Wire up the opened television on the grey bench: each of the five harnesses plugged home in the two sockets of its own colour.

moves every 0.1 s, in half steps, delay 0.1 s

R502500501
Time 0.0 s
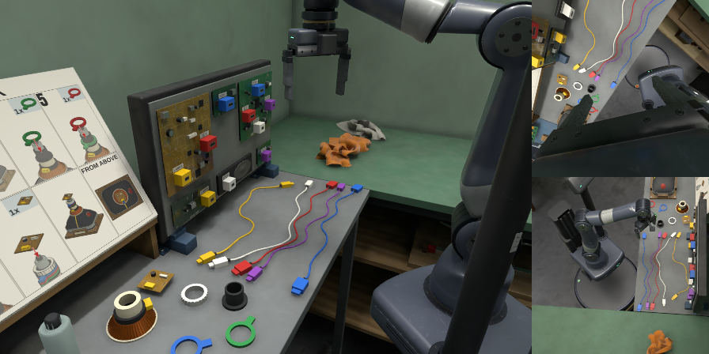C525 R526543441501600499593500538110e600509408

R498506499501494503500
R490514498504484508492
R482526498504474512500
R474538495505468515491
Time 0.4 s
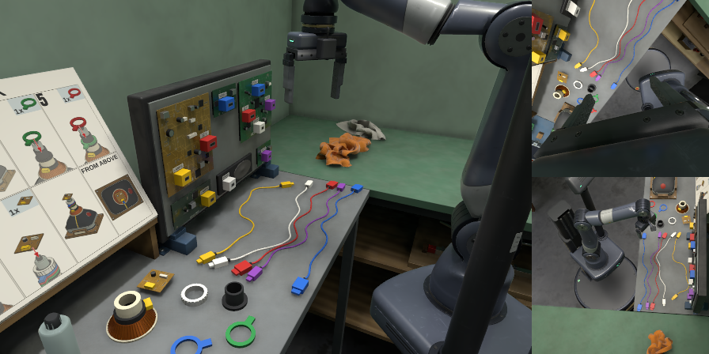C525 R525545441498600500590501543102e601509407

R468548495505466517500
R464552493505464517489
R460556492505464517500
R459558489505464517488
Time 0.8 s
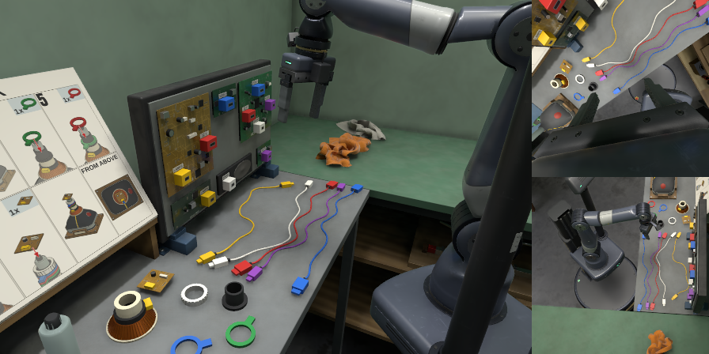C525 R517556439485599502573510567082e604509406

R461560490503464516500
R461558490503466516488
R458560491505466517500
R460558492505464517488
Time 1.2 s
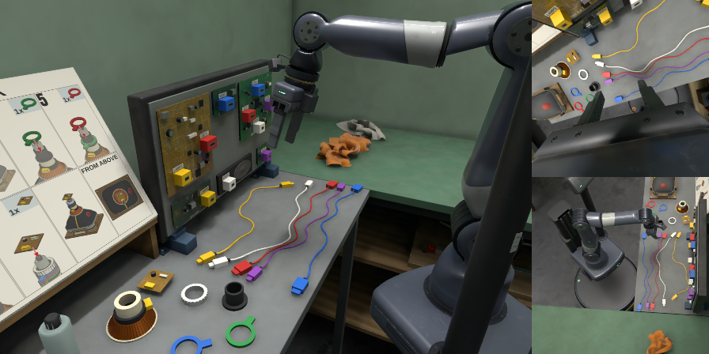C525 R508570437473596499551515584061e603509406

R463556491503464514500
R463554491503466514488
R463554491503466516500
R465552491505466517490
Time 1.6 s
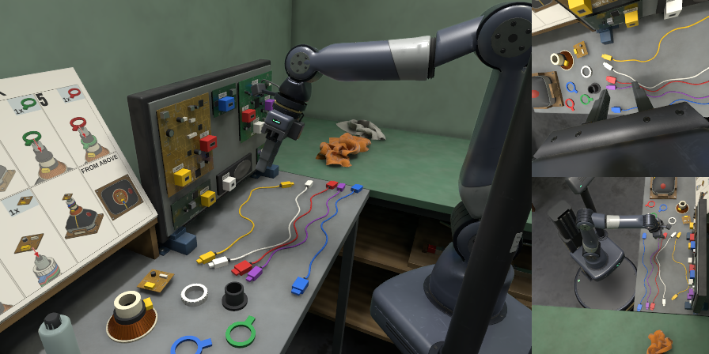C525 R500581435465593494528517594042e598509408

R465552491505464517500
R465554491505464517494
R465554491505466517500
R465552490503466516500
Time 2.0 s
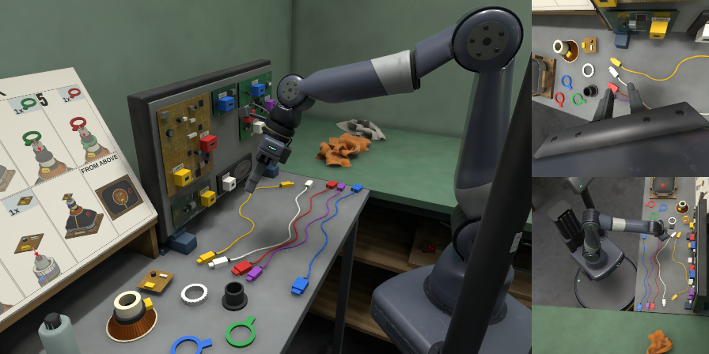C525 R492593433456589486500516599026e591511411

R465552490503464516500
R467554492505464517500
R467554490505464517500
R466554488505464517500
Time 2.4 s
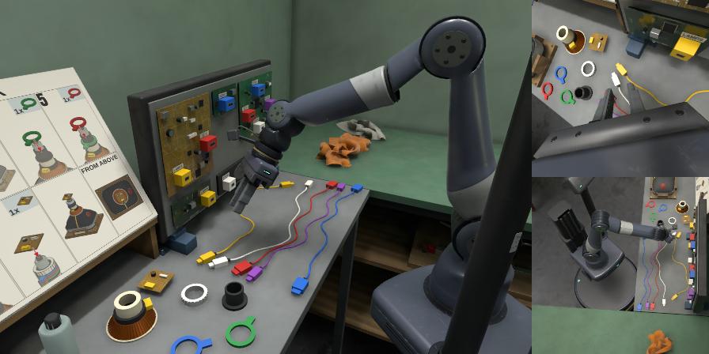C525 R483607430451583474469511594026e581514416

R462558488505464517500
R462560488505464517500
R466554488503468514500
R472548490502474511500
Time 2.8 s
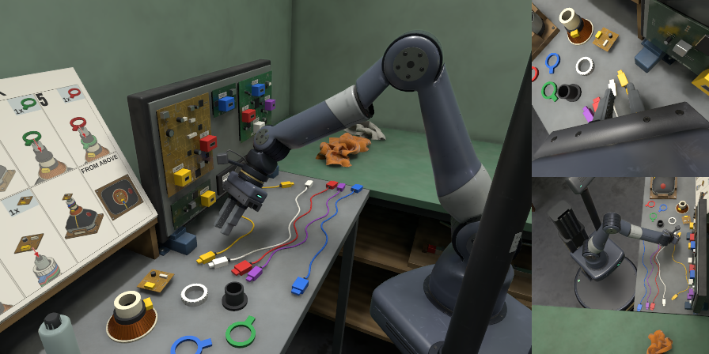C525 R474620428450578463444503583026e568521422

R481532493502484507500
hold
R501500498
hold
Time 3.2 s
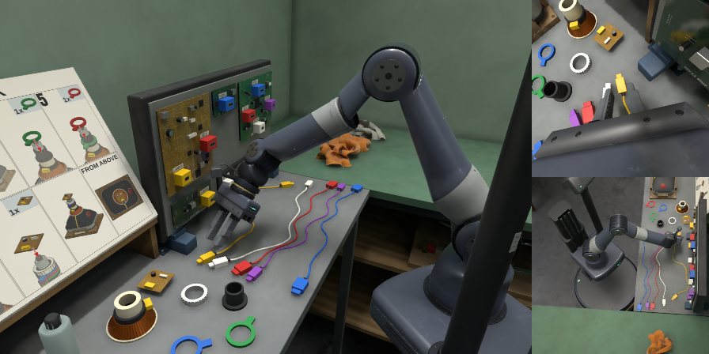C525 R471626427451577459436500577026e560526425

hold
hold
R504498499
R504496499
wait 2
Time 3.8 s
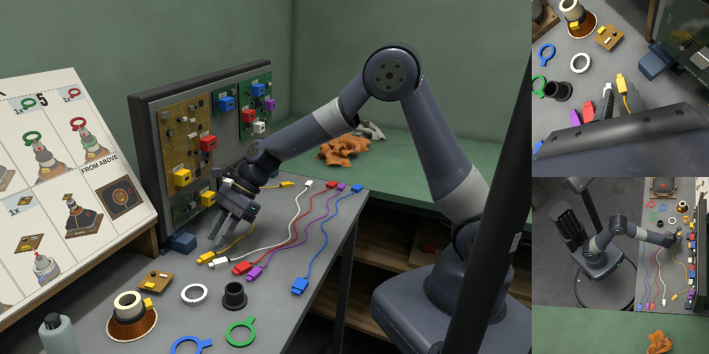C525 R471625426450577459436500577026e560526425

R501502498
R492516493
R482532485
R482534485
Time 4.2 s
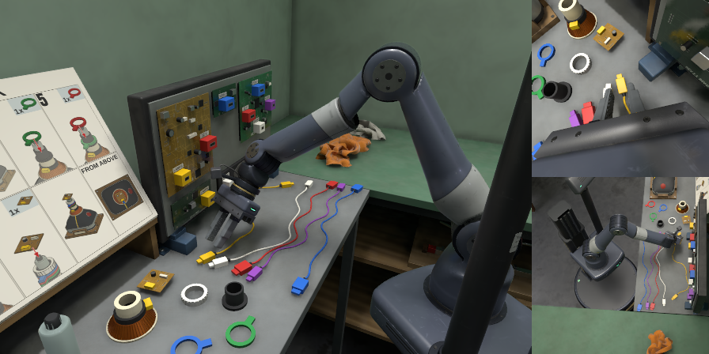C525 R470627426450577459436500577026e559527425

R487526489
R492516493
R493520491502500501473
R492522493502500501500
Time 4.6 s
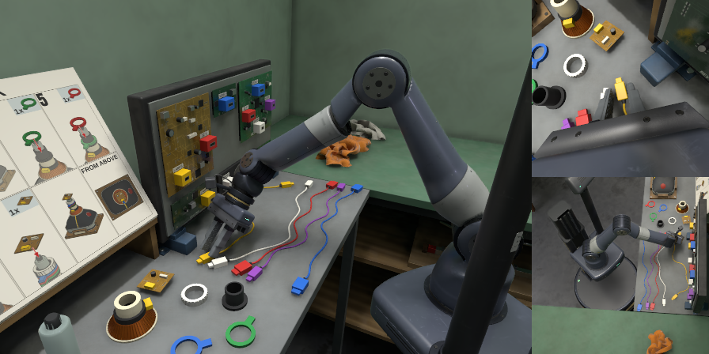C525 R467631424450576459436501577027e555530425

hold
hold
R496518492
hold
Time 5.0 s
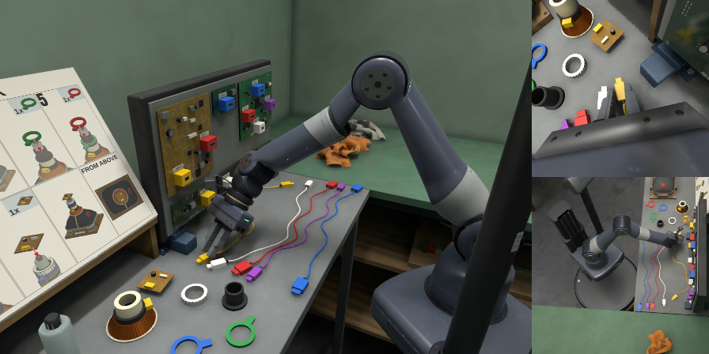C525 R467632424450576459436500577017e555530425

hold
R501510496
R506502500500500500510
hold
R506500500
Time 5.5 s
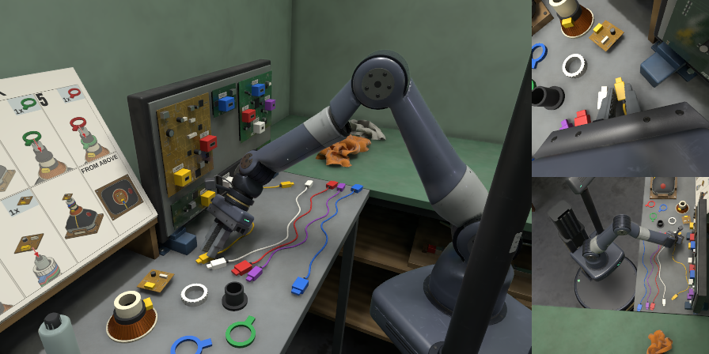C525 R467632424450576459436500577023e555530425

hold
R502498501
R499504497
R494510494
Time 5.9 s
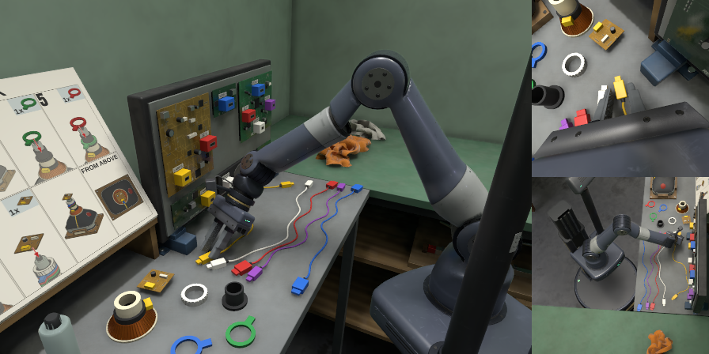C525 R467632424450576459436500577027e555530425

R496508494
R499504497
R501500498
hold
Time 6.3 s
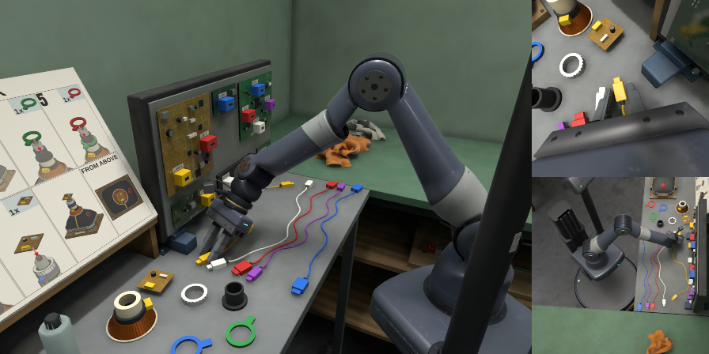C525 R466634423450576459436500577027e554531425

hold
R502498501500500500473
hold
hold
hold
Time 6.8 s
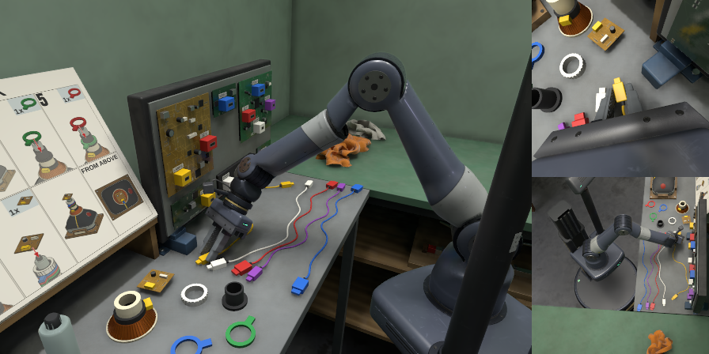C525 R466634423450576459436500577019e554531425

hold
hold
R501472492500510500500
R501440481500522500500
R501416475502530501500
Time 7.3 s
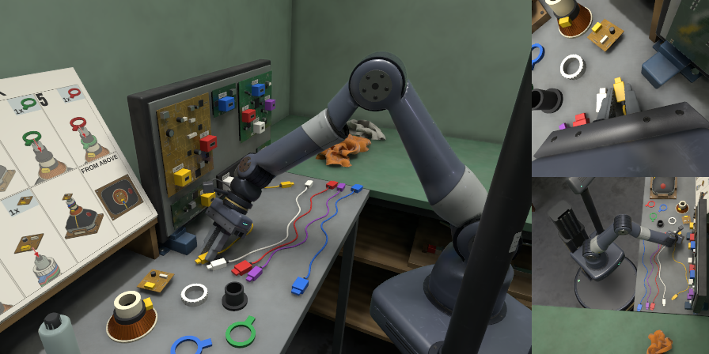C525 R466633423450576459437500578017e555529424

R500408470500534500500
R499402468500536500500
R499402468501538498500
R499414474500538500500
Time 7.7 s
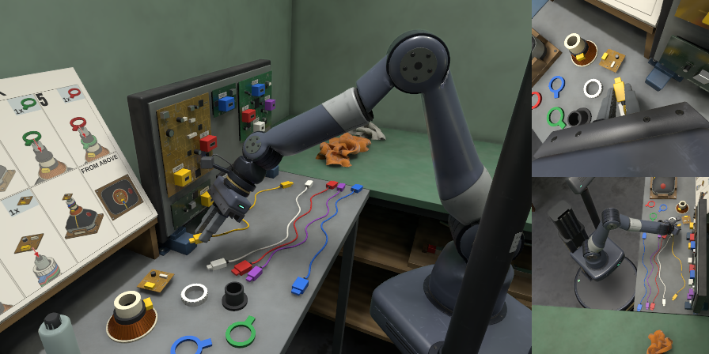C525 R465613416441577475460499592017e568519414

R498432482500536500500
R499452491500536500500
R501472503500536500500
R504482518497538501500
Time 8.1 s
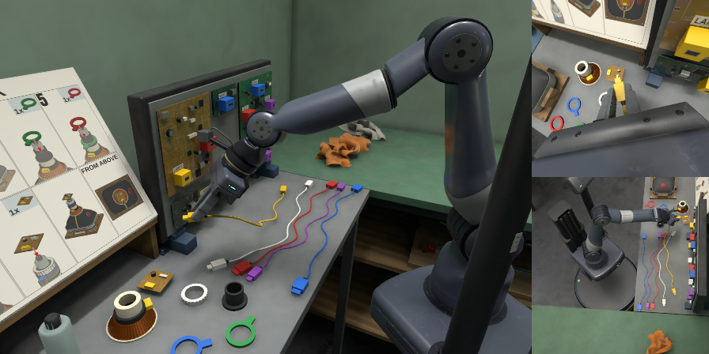C525 R465598412437577492486499599017e578514407

R505486532499538502500
R508486543499538502500
R507484550499538502500
R505482555499538502500
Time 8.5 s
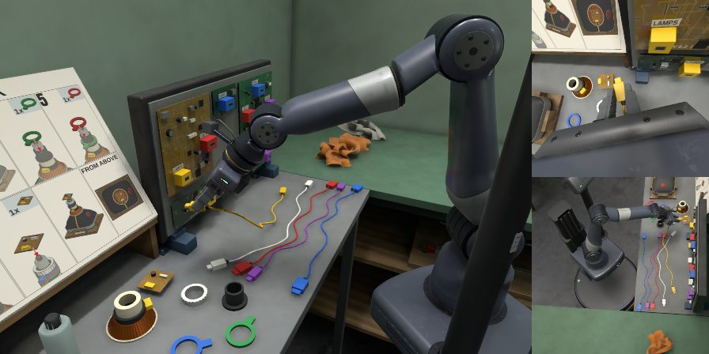C525 R465594418437577510514499599017e580514406

R503482550500536500500
R501482543500532500500
R501486532500524500500
R499492519500514500500
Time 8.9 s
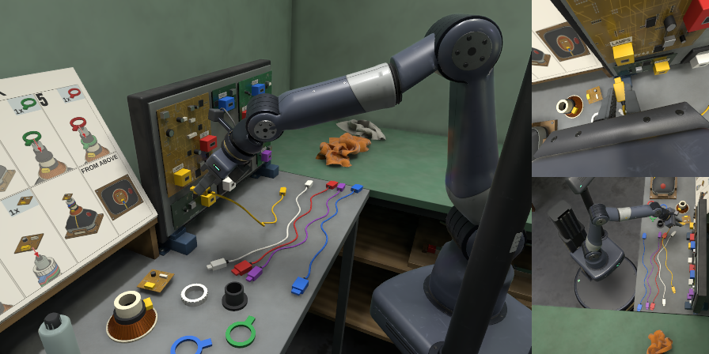C525 R466591428441577525537499593017e579514406

hold
hold
hold
R497494508
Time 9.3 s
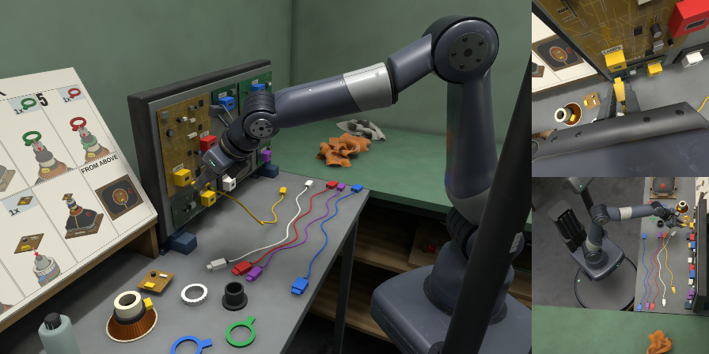C525 R465590431443577530545499589017e578514406

R492488516
R488492515
R488496510
R483500511501500503500
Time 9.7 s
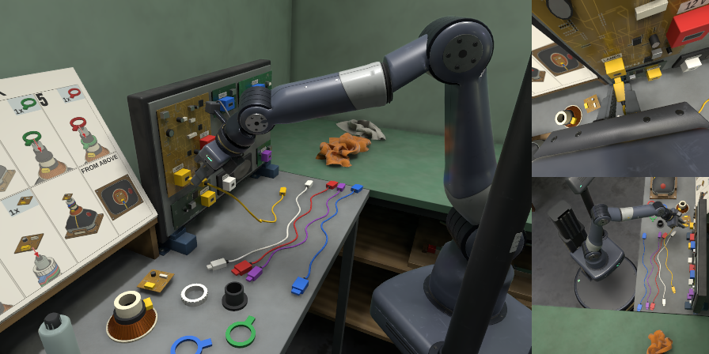C525 R463588433443577530545499589017e577515407

R477500515
R476500515501500504500
R473500516502500507500
R473502516
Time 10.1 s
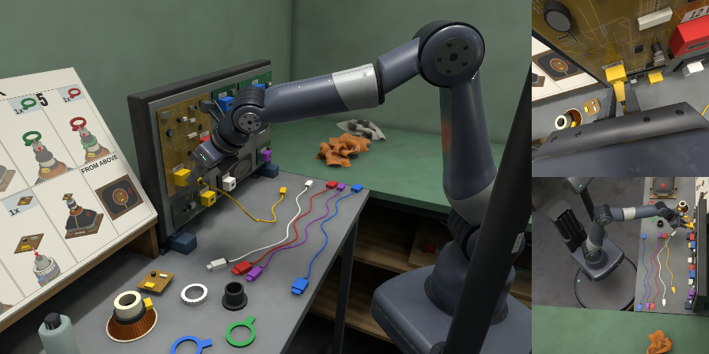C525 R461589435443576530545499589017e574516408

hold
hold
hold
R478500513
hold
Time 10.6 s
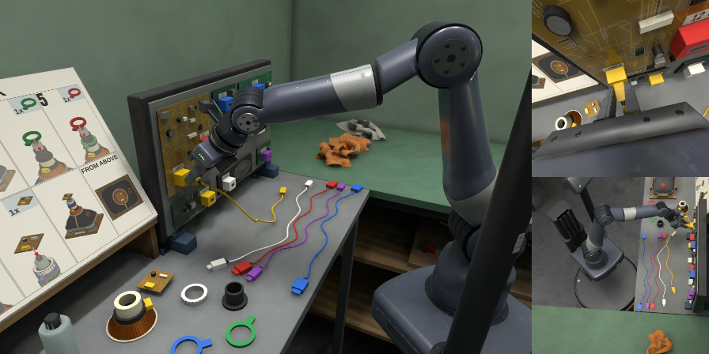C525 R460589435442576530545499589017e573516408

R476500515
hold
hold
R491500507502500505500
R503498499501500503500
